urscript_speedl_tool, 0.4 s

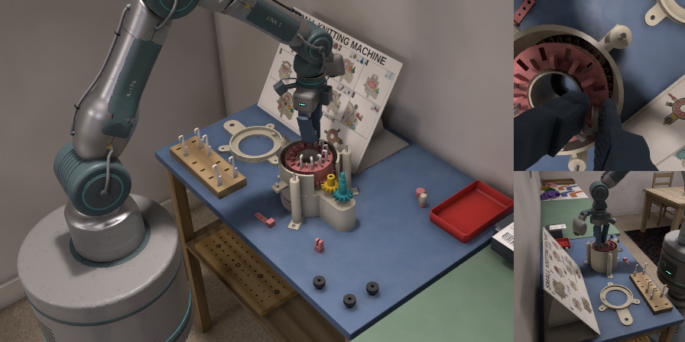R 54 999 1346, -1 100 0, 39 0 92, 11. Base. Camera 1160, -5 63 77, 100 8 0

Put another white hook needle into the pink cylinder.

speedl(in_tool([0.000, -0.001, 0.039, 0.00, -0.02, 0.00]), a=5)
rq_move(194)
set_base([0.000, 0.000, 0.000])
